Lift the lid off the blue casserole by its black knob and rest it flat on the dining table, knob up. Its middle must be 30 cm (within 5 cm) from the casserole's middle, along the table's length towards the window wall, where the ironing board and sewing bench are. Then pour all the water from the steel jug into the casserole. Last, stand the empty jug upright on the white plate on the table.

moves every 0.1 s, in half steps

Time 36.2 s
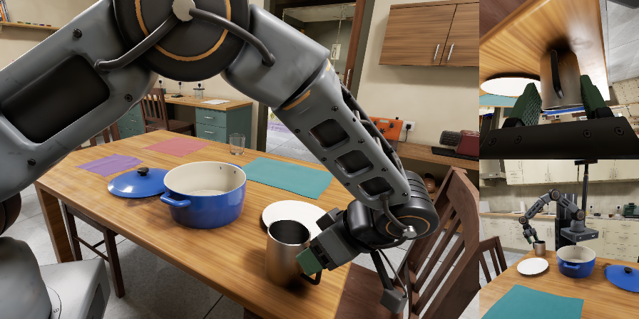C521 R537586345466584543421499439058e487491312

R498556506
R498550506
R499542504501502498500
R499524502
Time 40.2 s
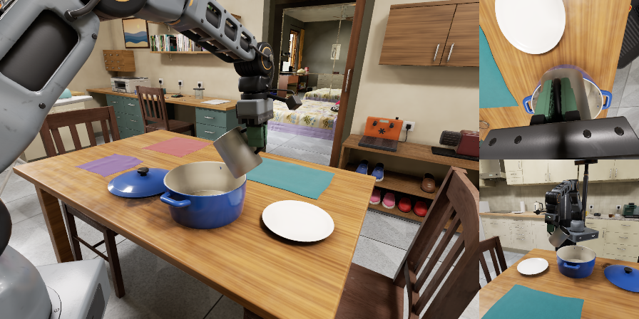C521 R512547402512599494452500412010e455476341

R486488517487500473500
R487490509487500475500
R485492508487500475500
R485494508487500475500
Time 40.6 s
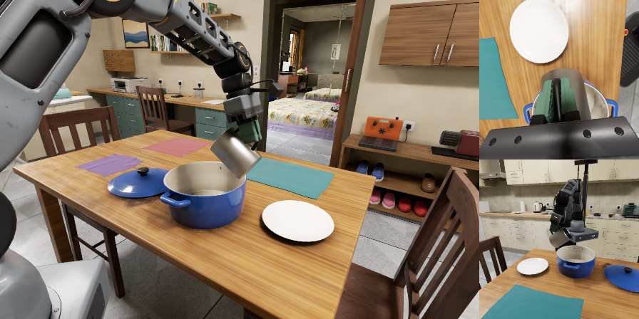C521 R509545404532593483452501412010e450475343

R485494508487500478500
R486494507487500478500
R486496507488500477500
R484496510488498477500
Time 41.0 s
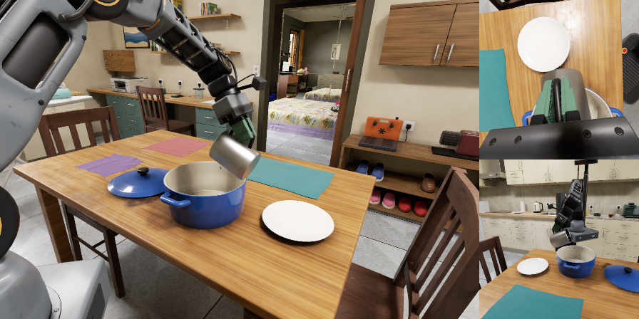C521 R506545406548584475452501412010e447476346

R482498508487500478500
R482500508487500478500
R481502510487500478500
R480502511488500477500
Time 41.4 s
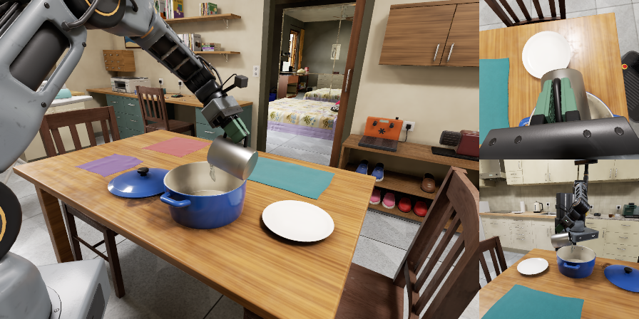C521 R502545408561572467452500412010e443478350

R480502511488500477500
R481502510489500480500
R480500511487500478500
R478498513487500478500
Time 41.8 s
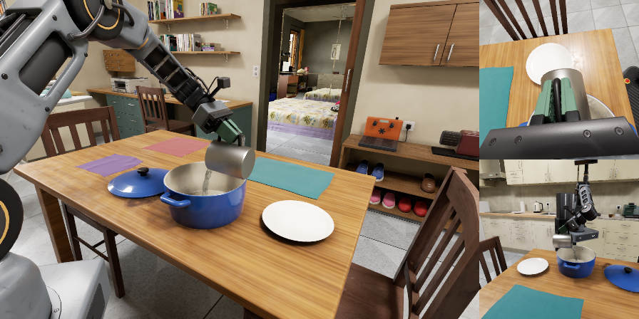C521 R498546411572557461452500412010e440481355

R475494513488500477500
R475490513487500475500
R474488512487500475500
R474488515487500475500
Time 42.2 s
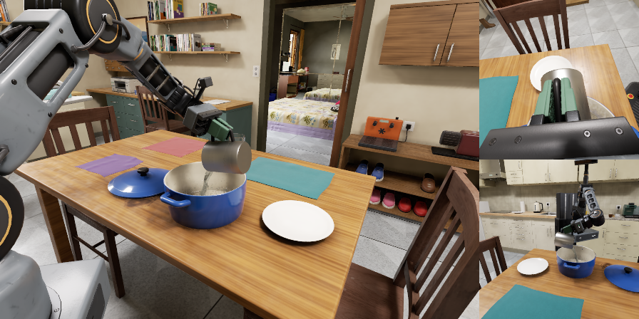C521 R493544413581540456452500412010e437486360

R473488516487498475500
R475490513487498478500
R481492510492500482500
R490496505495500490500
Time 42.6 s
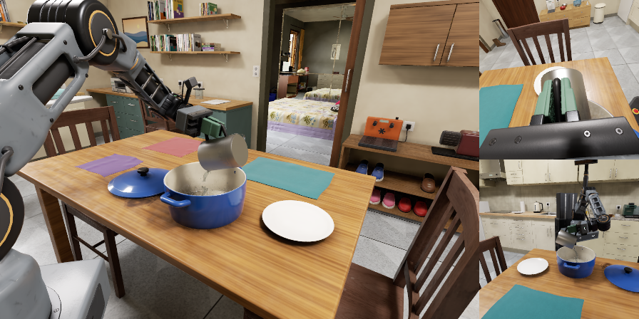C521 R488542416585524454453501412010e434490365

R496498502497500495500
hold
hold
hold
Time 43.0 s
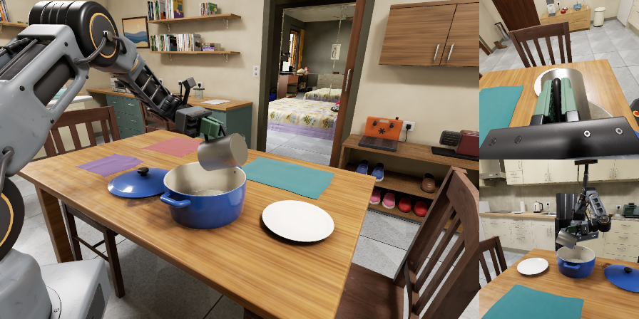C521 R488542416586523454453500412010e433491365

R501498498
hold
hold
hold
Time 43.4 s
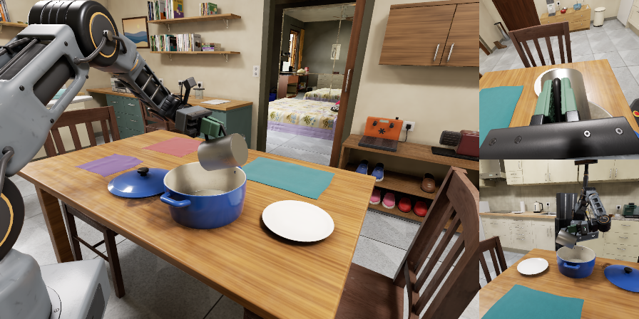C521 R488542416586523454453500412010e433491365

hold
hold
hold
hold
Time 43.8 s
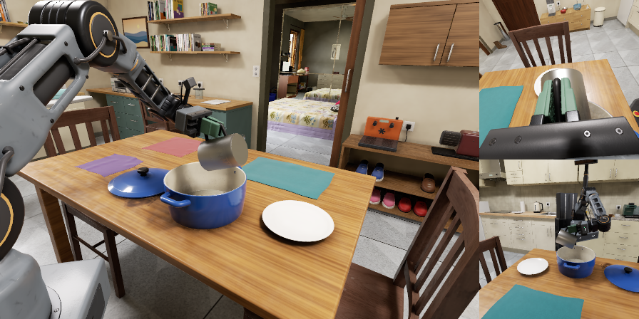C521 R488542416586523454453500412010e433491365

hold
hold
hold
hold
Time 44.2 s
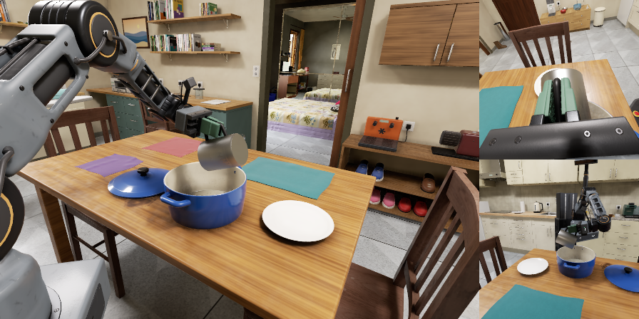C521 R488542416586523454453500412010e433491365

hold
hold
hold
hold
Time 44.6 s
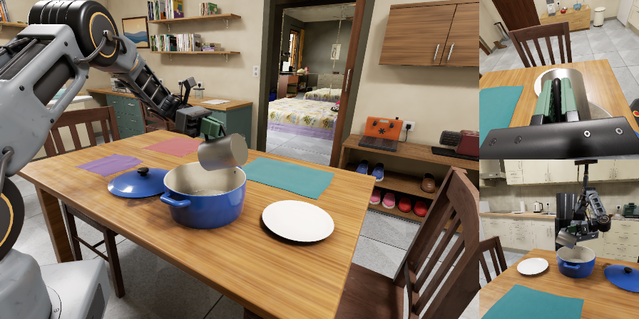C521 R488542416586523454453500412010e433491365

hold
hold
hold
hold
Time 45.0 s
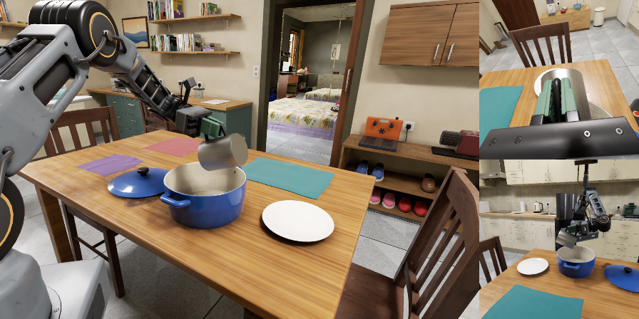C521 R488542416586523454453500412010e433491365

hold
hold
hold
hold
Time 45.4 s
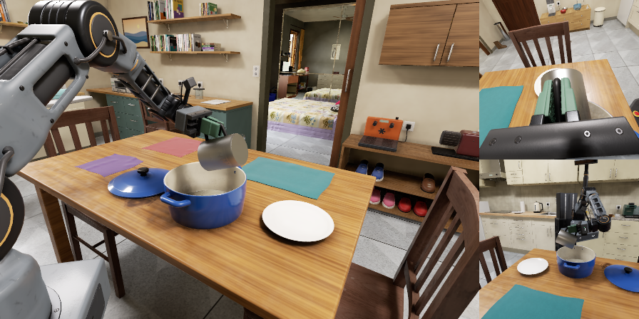C521 R488542416586523454453500412010e433491365

hold
hold
hold
hold
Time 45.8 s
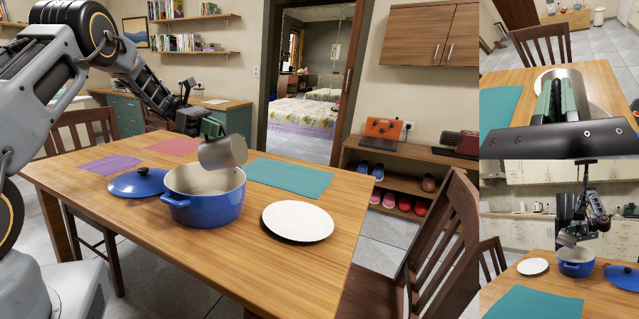C521 R488542416586523454453500412010e433491365

hold
hold
hold
hold
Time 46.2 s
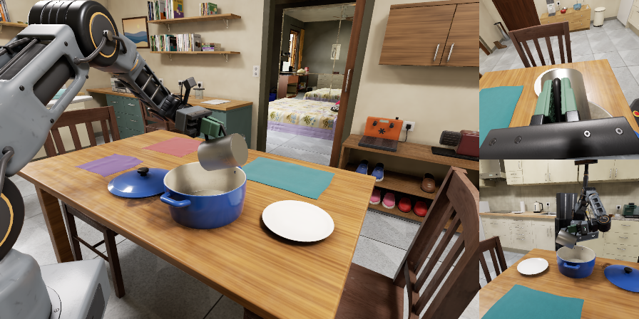C521 R488542416586523454453500412010e433491365

hold
hold
hold
hold
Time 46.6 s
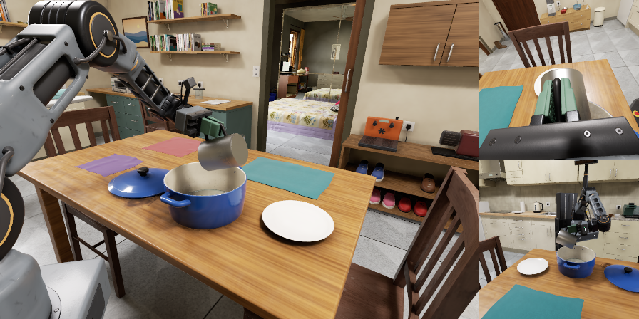C521 R488542416586523454453500412010e433491365

hold
hold
R510502495503500508500
R522504490507500517500
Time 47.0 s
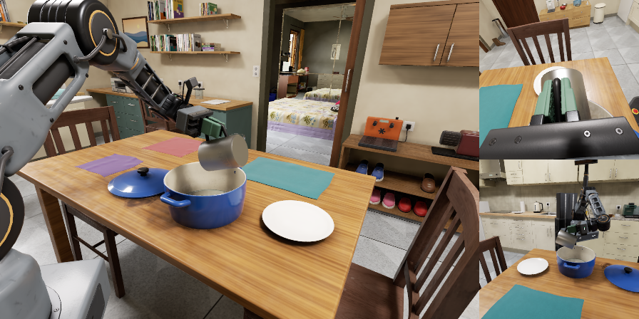C521 R489543415585527454453500412010e434490365

R530504484512502523500
R531506482516502527500
R534508482516500530500
R534506482516500530500
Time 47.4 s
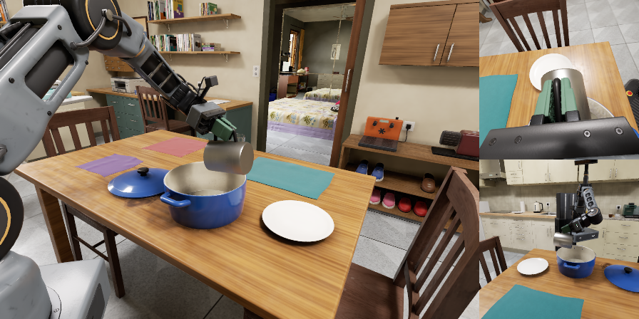C521 R496544412576549458452500412010e438484359

R536502483516500530500
R538496483516502530500
R544494480518502531500
R547492480518504531500
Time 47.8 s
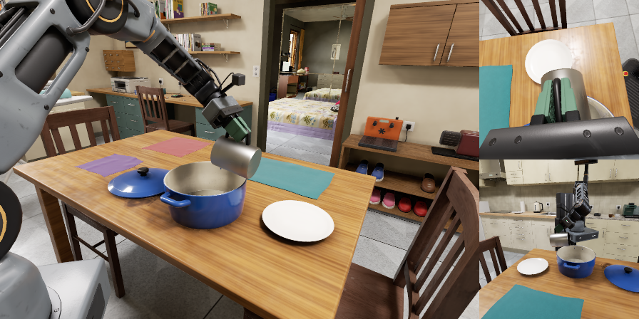C521 R505544408562571465451500413010e443479352

R549492477518506531500
R554494478518508531500
R558496476518508529500
R559500474518510529500
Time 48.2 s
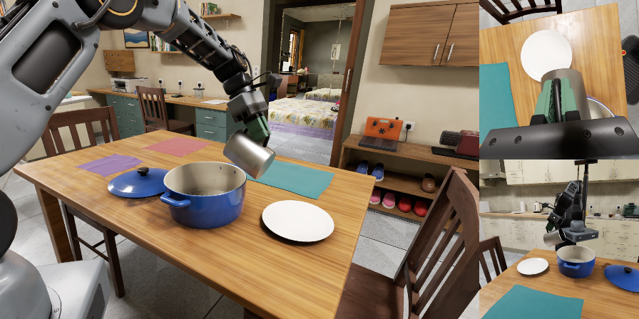C521 R517543403542587473446500416010e451478347

R559502474520510528500
R558504476520510528500
R557506478519510527500
R557508478520510528500
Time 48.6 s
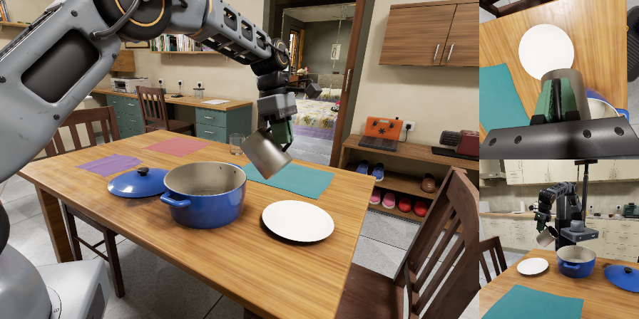C521 R530544398521597485440500420010e461482344

R554510478520512528500
R550514479522512527500
R543522484523510525500
R540528484523510525500
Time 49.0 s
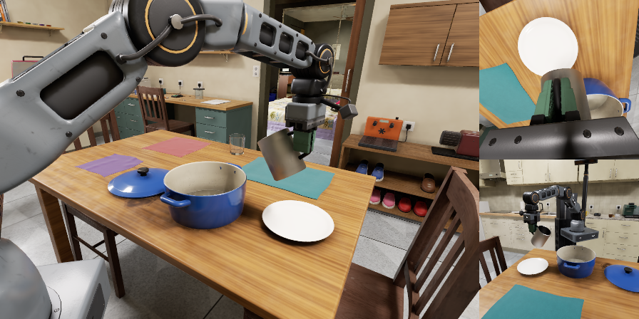C521 R540548393500600500434500425010e472489342

R539534486523512525500
R535542490523512525500
R529552494526512525500
R524560497526512525500
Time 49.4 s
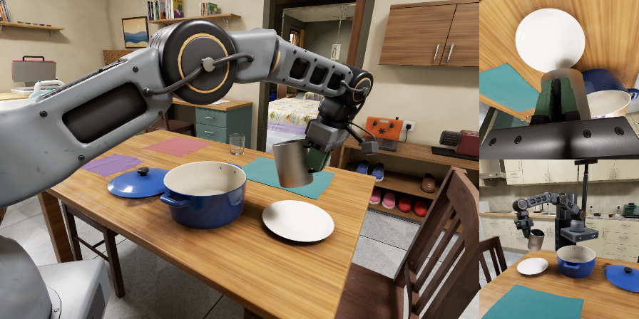C521 R547558391482596519427500431010e483500339

R520568499524512524500
R514576502526512522500
R512586505524510521500
R509590505521510516500
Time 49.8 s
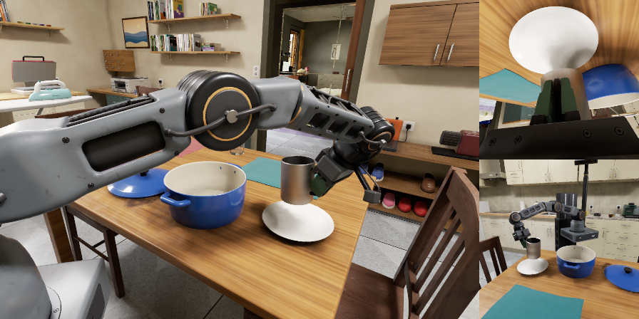C521 R551576392469587538422500437010e491514336

R506582505515506510500
R502564501508504507500
R500536500503502503500
R500510500
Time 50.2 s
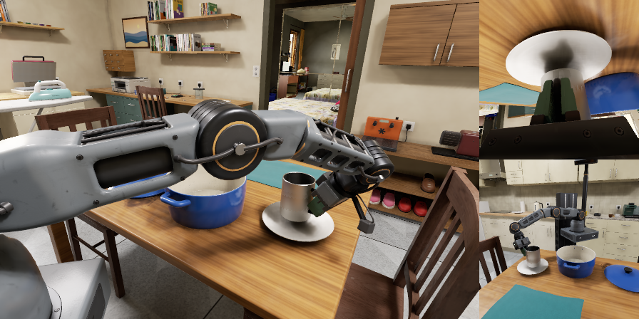C521 R551588392467584543421500439010e493524336

hold
R500498500502500501500
hold
hold
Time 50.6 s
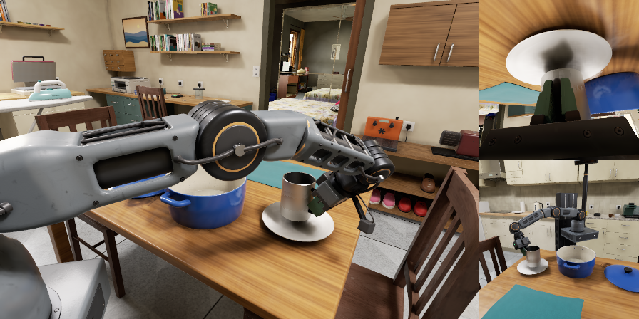C521 R551588393467584543421500439010e494524336

R503516497
R505534494
R505538494
R504526495502500501534
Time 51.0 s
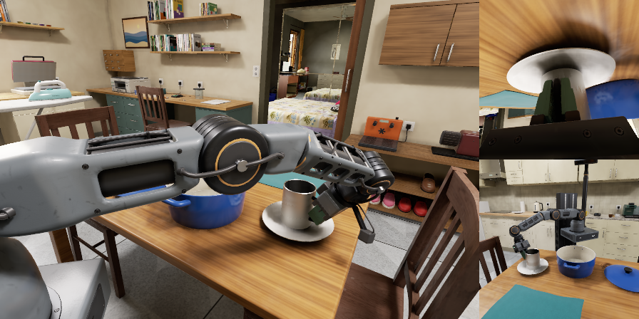C521 R552594392467584543421500439010e494529335

R503512497
hold
R500504500
hold
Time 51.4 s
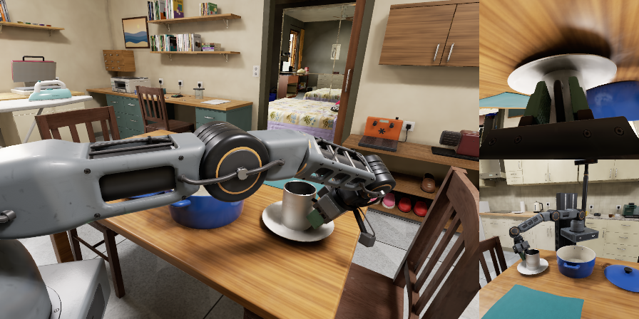C521 R553595391467584544421500439034e495532335

hold
hold
hold
hold
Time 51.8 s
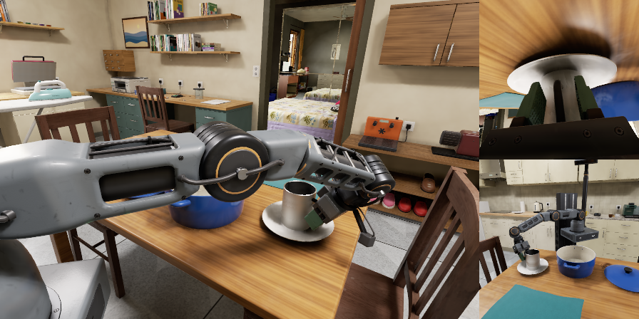C521 R553595391467584544421500439044e495532335

hold
R504474495500500500540
R508450491500500500540
R510432488500500500540
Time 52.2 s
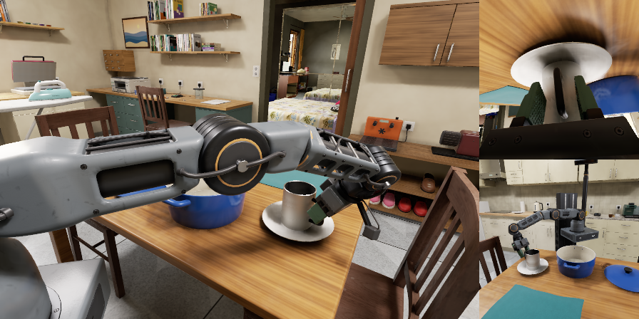C521 R554588390467584544421500439044e495529334

R508426488500500500540
R508420491500500500540
R506422490500500500538
R507434492
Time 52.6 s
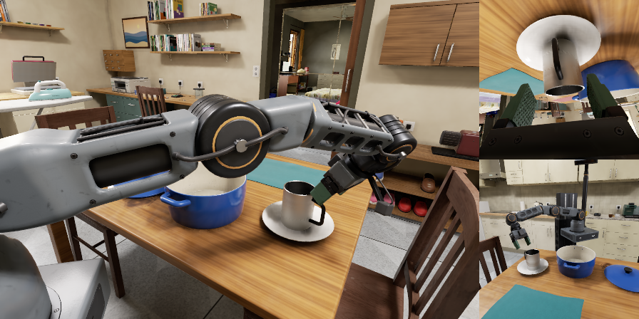C521 R555571388467584544420500439079e494522333

R504446495
R501472498
R500490500
hold
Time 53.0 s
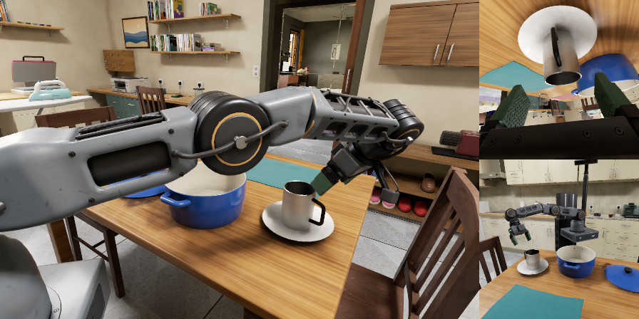C521 R556566387467584544421500439094e494521332

hold
hold
hold
hold
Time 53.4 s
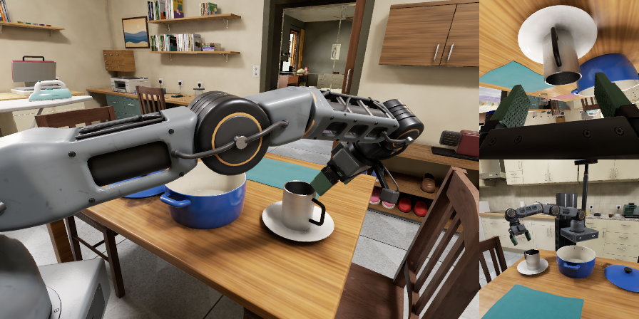C521 R556566388467584544421500439094e494521332

hold
hold
hold
hold
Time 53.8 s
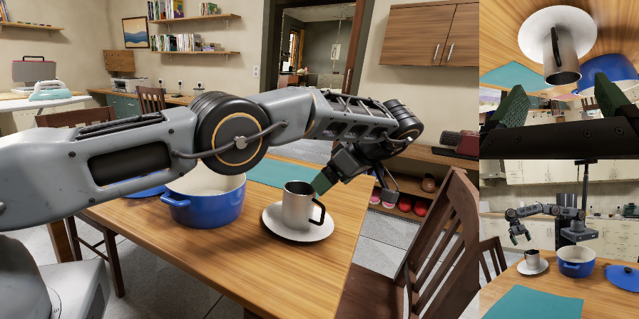C521 R556566388467584544421500439094e494521332

hold
hold
hold
hold
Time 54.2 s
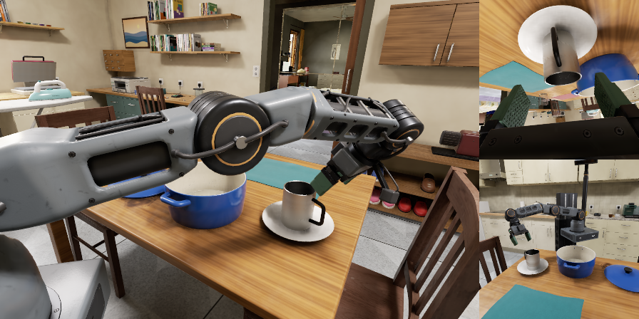C521 R556566388467584544421500439094e494521332

hold
hold
hold
hold
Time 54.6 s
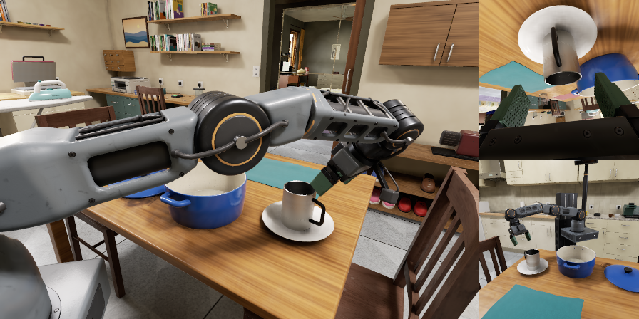C521 R556566388467584544421500439094e494521332

done
